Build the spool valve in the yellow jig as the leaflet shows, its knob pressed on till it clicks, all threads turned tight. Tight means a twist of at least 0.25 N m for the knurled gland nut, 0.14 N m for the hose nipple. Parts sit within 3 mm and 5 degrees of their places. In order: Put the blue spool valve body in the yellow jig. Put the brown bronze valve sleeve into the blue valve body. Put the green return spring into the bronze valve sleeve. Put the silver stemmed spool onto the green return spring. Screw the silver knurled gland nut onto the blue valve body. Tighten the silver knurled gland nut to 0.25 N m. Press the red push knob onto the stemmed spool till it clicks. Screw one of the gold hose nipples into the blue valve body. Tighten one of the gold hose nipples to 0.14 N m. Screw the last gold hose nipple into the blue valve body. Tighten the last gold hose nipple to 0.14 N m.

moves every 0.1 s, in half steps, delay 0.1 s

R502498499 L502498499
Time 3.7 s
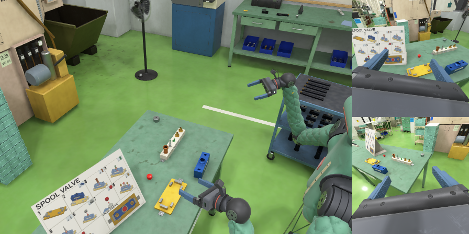C537 R609726608406531489484486598110e715822620 L514729436426519564567527569110e588818333

R502496499 L502494499
R502488499e497492499 L502488499e496492502
R502480499e499484498 L502480499e499484503
R504472500e501476497 L504472498e501476502
R504466500e499470498 L504466498e500468500
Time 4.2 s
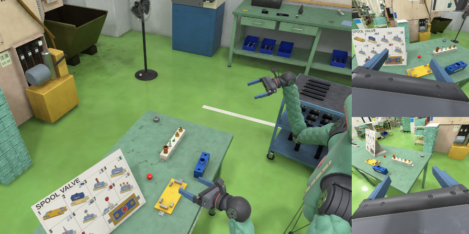C537 R609723608406531489484486598110e715820620 L514726436426519564567527569110e588816333

R502458499e497462499 L502458499e496460502
R502452499e496456502 L502452499e494454501
R502444499e495448507 L503444501e488448499
R502448499e496452506 L503446501e489450501
R503454501e498458501 L502454499e496456502
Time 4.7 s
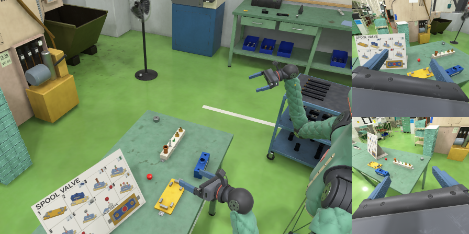C537 R609710608406531489484486598110e714806621 L514712437426519564567527569110e587802333

R504460500e498462496 L504458498e501462502
R504456498e499460498 L504456498e499458503
R502456499e499460498 L502456499e498458501
R502456499e497458499 L502454499e496458502
R502454499e498458501 L502452499e496456502
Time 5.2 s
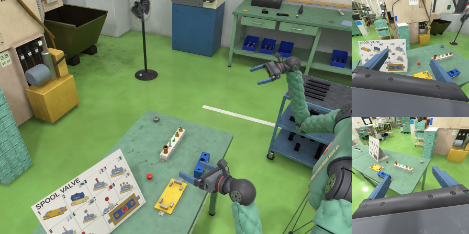C537 R609700608406531489484486598110e714797621 L514702437426519564567527569110e587793333

R502456499e499460498 L502456499e499458503
R503454501e497458499 L502456499e498458501
R504456500e497460499 L504456498e498460501
R504456498e498460501 L504454498e496458502
R502456499e497460499 L502456499e496458502
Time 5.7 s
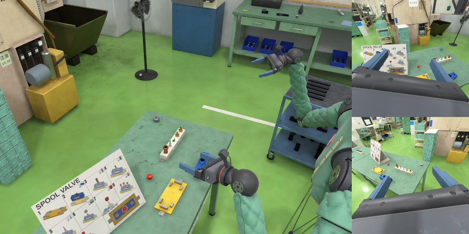C537 R609687608406531489484486598110e714783621 L514690436426519564567527569110e587779333

R502458499e499460498 L502458499e499458503
R502456499e497460499 L502456499e498458501
R504454498e496458500 L504452500e496456502
R504452500e497456499 L504452500e495456503
R504454500e499458498 L502454499e496458502
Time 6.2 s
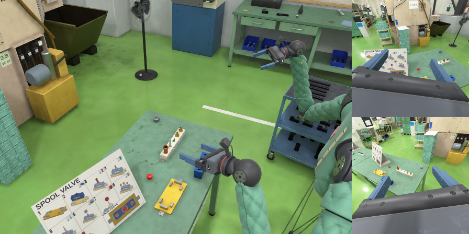C537 R609676608406531489484486598110e714774621 L514679437426519564567527569110e587770333

R502458499e499460498 L502456499e498458501
R502454499e497458499 L502454499e496456502
R502456499e497460499 L504456498e499458503
R504456500e497460499 L504456498e496458502
R504456500e497460499 L504456498e496458502
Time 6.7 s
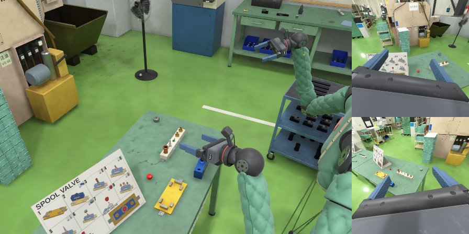C537 R609665608406531489484486598110e714762621 L514668436426519564567527569110e587758333

R502454499e498458501 L502454499e496456502
R502456499e497458499 L502456499e496458502
R502458499e498460496 L502458499e499458503
R504466498e502468490 L504466498e506466504
R504474500e502476490 L504472500e506474504
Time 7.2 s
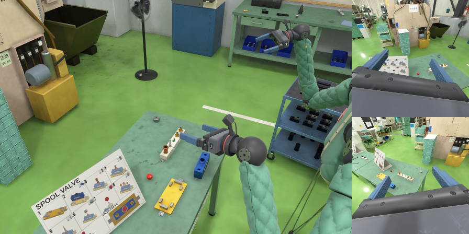C537 R609654608406531489484486598110e714751621 L514657436426519564567527569110e587747333

R504480500e500484496 L504480500e500482504
L502490499e496492502
hold
L502496499
hold
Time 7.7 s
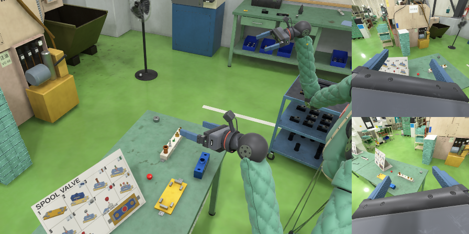C537 R609651608406531489484486598110e715747620 L514654437426519564567527569110e589743333

hold
hold
B503503500
B509508501
B516514503
B523521504
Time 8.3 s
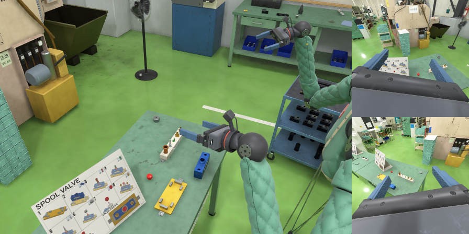C537 R607651608406531489484486598110e710747619 L512653436425519564566528569110e584743332

B529527504
B534531505
B537534506
B540536506
B541537506
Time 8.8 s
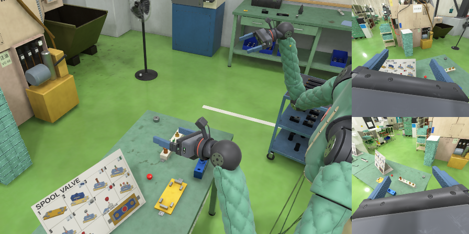C537 R579651599406531487482486597110e682747612 L487654426424519563565527571110e563743323

B540537506
B539535506
B535532506
B530527505
B524522504
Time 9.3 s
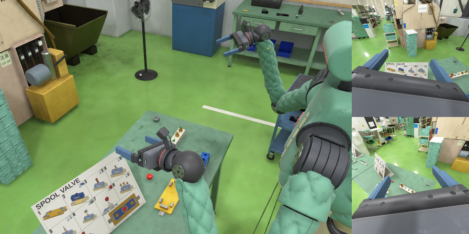C537 R552651590406531485480486597110e658747606 L463654415423519561564527572110e543743315

B519517503
B511510502
hold
hold
hold
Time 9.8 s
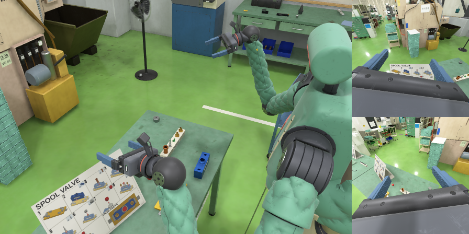C537 R540651586406531484479486597110e646747603 L453654410423519560563527573110e534743311

Re514488511
Re546472524
Re563462531
Re567458531
Re564454528
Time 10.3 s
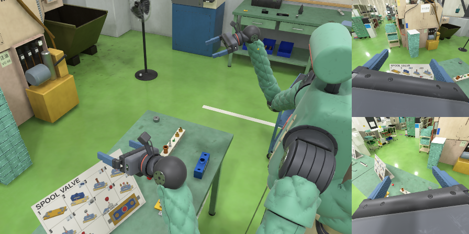C537 R540651587406531484479486597110e654742608 L454654410423519560563527573110e534743311

Re564450528
Re563448527
Re559446524
Re556444523
Re554442522
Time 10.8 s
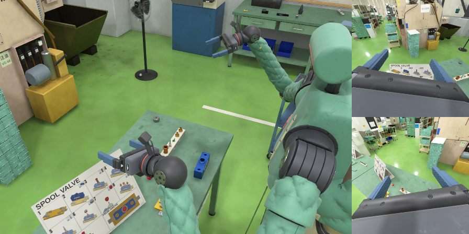C537 R541651587406531484479486597110e672729615 L454654410422519560563527573110e534743311

Re550442520
Re539448516
hold
hold
hold
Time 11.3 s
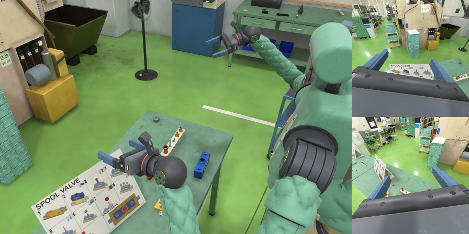C537 R541651587406531484479486597110e684717619 L454654410422519560563527573110e534743311

R502510490501496497460 L504498496500504500500
R504528480500490491460 L509498491500512500500
R505552466503480483460 L517498485500522500500
R506576454504472478475 L522498478500530500500
R508592445506466472500 L527498473500538500500
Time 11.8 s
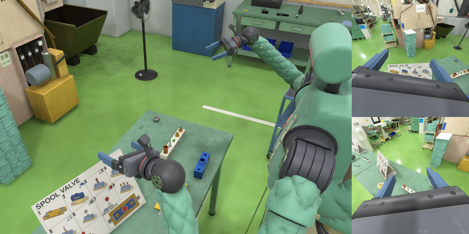C537 R541658583410538477470487595072e685716619 L456654409428519567569527567110e537743309

R509598442510464470500 L529498470500544500500
R507602443512464470500 L531498469500548500500
R508604445512464471500 L531500469500546500500
R507600447512468476500 L529498472500540500500
R508600449513470478500 L528496475502536499500
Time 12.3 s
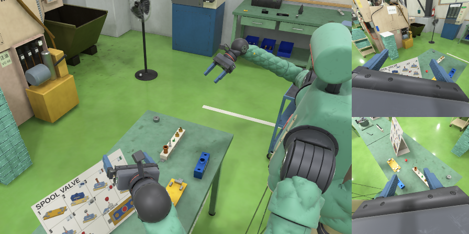C537 R542688567437563455436492577068e685708622 L464654401463519591591527531110e543745306

R507598452514470479500 L522496482500526500500
R506598450515472481500 L514498488500516500500
R504596451514476484500 L508498494500508500500
R502598450514478484500
R500598451513478487500
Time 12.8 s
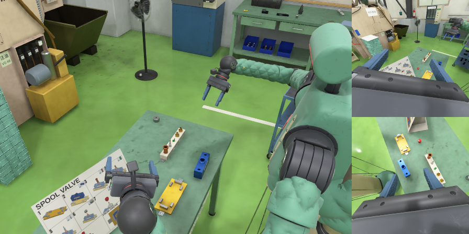C537 R543713555460577451419495559068e676712623 L467654397480519596595527515110e542745307

R498598452512480489500e447566475
R497596454512484492500e454566471
R497598454510486493500e460562469
R495598455510488493500
R493596454508490494500
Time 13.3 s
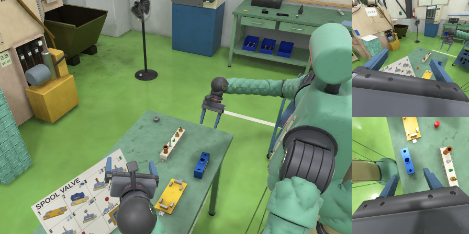C537 R541743540478586455409499542068e663730616 L467654397480519596595527515110e542745307

R490598454506490495500
R489596456505492497500
R489586461504496500500
R492580462
R494558474
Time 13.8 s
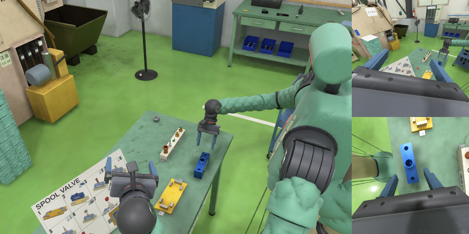C537 R538767529484589458407500536068e658741608 L467654397480519596595527515110e542745307

R496536484500500500500
R499514494
R502502499
hold
hold
hold
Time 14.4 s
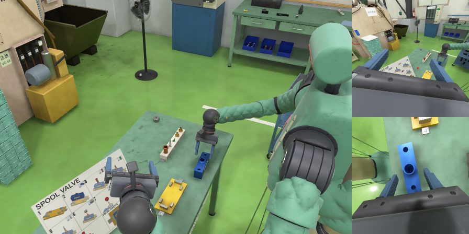C537 R537776525484589458407500536068e657746604 L467654397480519596595527515110e542745307

hold
R503496501 L505494502
R504496503
R504496503
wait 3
Re488488513
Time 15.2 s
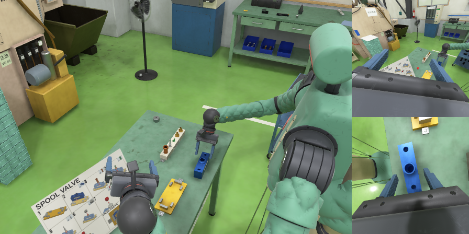C537 R537776525484589458407500536068e657746604 L467654397480519596595527515110e542745307

Re479466530
Re477454539
Re476452537
Re477454534
Re478456531
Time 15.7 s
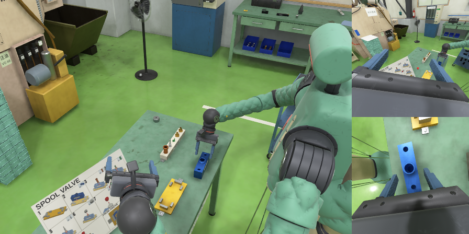C537 R537776525484590458407500536068e654737612 L467654397480519596595527515110e542745307

R502496499e475456530
Re474456529
Re475458526
Re476460523
Re478460522
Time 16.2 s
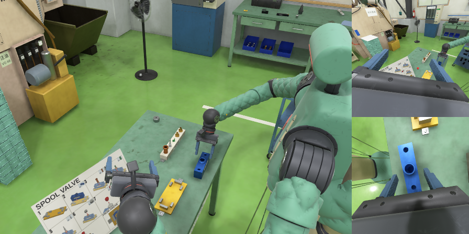C537 R537776525484589458407500536068e649724620 L467654397480519596595527515110e542745307

R503498501e475458522
Re474460520
Re473460518
Re472462516
Re474462515
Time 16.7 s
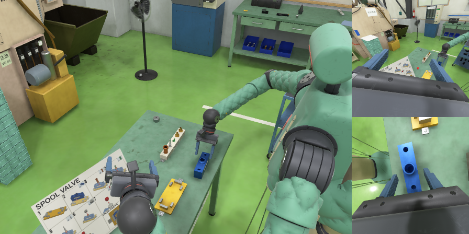C537 R537776525484589458407500536068e644713626 L467654397480519596595527515110e542745307

Re473462513
Re473460513
Re472462512
Re471464510
Re471464510
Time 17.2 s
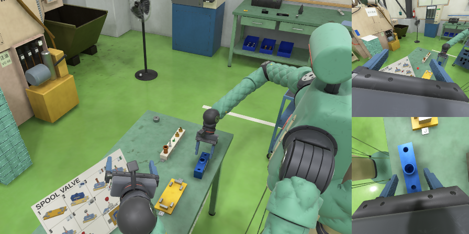C537 R537776525484589458407500536068e637700631 L467654397480519596595527515110e542745307

Re471464508
Re470464506
Re478474505
hold
hold
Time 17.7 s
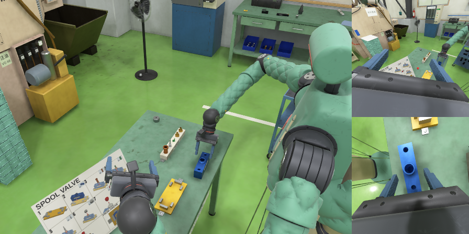C537 R537776525484589458407500536068e632692633 L467654397480519596595527515110e542745307

hold
hold
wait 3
R501506497
R501514493
R501526488502498499500
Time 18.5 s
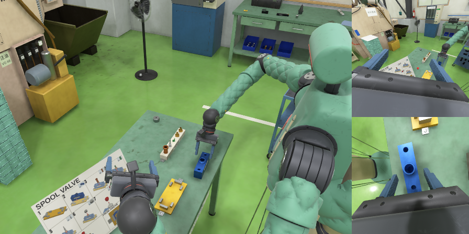C537 R537777525484589458407500536068e632692633 L467654397480519596595527515110e542745307

R497534486
R495536482
R496534484e475520490
R498526487e480516492
R500516491e486512494
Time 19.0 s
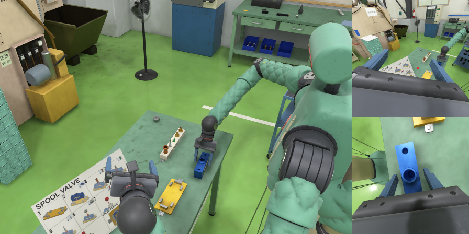C537 R536786521485590459406500535068e627698630 L467654397480519596595527515110e542745307

R503508496e491508496
R503502501e493502499
hold
hold
R503496501500500500460
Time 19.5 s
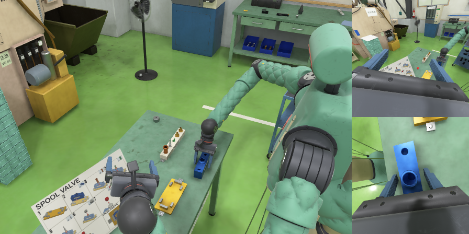C537 R535788520485590459406500535068e625700630 L467654397480519596595527515110e542745307

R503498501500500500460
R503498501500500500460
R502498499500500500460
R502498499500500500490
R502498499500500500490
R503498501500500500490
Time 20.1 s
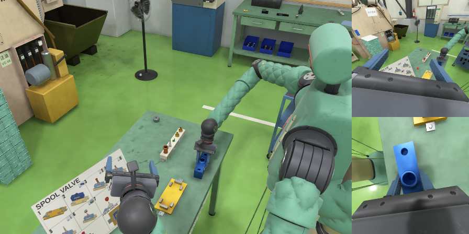C537 R535788520485590459406500535044e625700630 L467654397480519596595527515110e542745307

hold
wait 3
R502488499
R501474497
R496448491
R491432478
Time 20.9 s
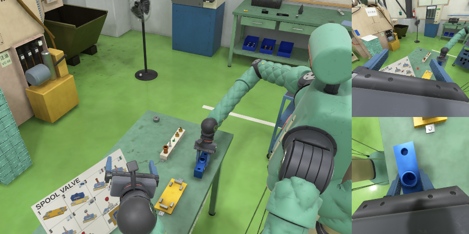C537 R535786519485590459406500535044e625699630 L467654397480519596595527515110e542745307

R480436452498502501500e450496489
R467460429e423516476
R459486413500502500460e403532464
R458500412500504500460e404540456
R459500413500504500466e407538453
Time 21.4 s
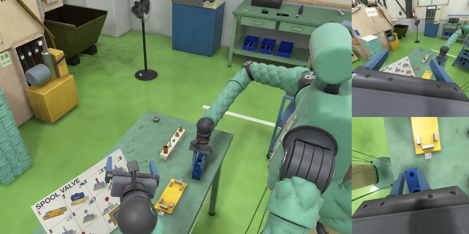C537 R527775502484590459407500537034e611701626 L467654397480519596595527515110e542745307

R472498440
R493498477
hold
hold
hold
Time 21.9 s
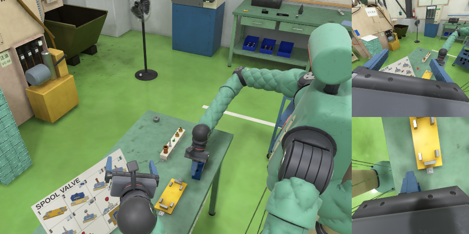C537 R522775492483590459408500538000e598706619 L468654397480519596595527515110e542745307

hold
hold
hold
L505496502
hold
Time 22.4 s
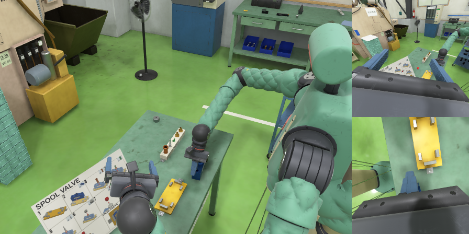C537 R521775492484590459408500538000e598706619 L467654397480519596595527515110e542745307

hold
R507496510500500500540
R511494521500498500540
R517492538500496500540
R523490555500496500540
